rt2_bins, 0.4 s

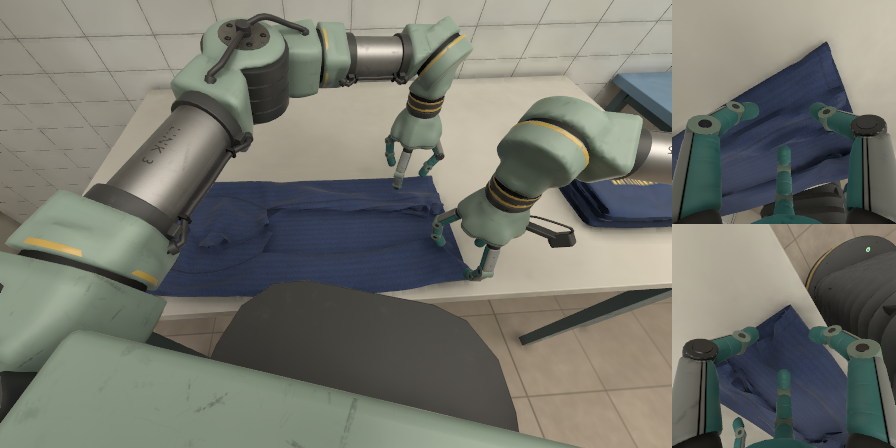R 379 -165 68, 2 0 -100, -64 77 -1, 65, tips 0 -41 147, 35 20 147, -35 20 147. L 559 -49 70, -1 1 -100, 25 -97 -1, 66, tips 0 41 146, 35 -20 146, -35 -20 147. Base. Head 11 54. Camera 98 13 490, 57 12 -82, 20 -98 0

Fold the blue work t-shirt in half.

0 127 126 125 128 129 105 137 128 128 128 128 128 128 128 128 128 137 99 123 128 128 99 136 128 128 128 128 128 128 128 128 128 128 128 128 128 128
